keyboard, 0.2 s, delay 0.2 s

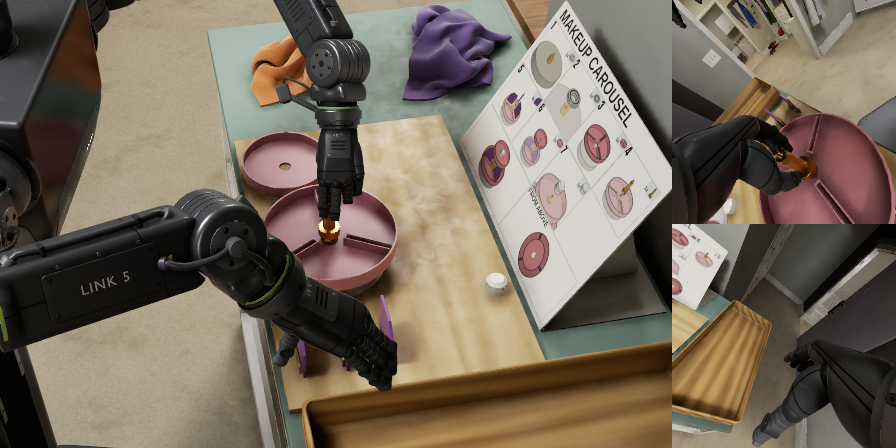R -4 827 653, 0 100 0, 100 0 -8, 81, tips 13 -10 103, 18 89 104, 3 90 105, -11 90 102, -24 88 86. L -10 1082 1140, -1 100 2, -2 -2 100, 24, tips 13 -21 105, 20 -57 105, 5 -58 105, -9 -34 55, -19 -34 49. Base. Camera 1205, 0 70 71, 100 0 0

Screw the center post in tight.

L> a1 q20
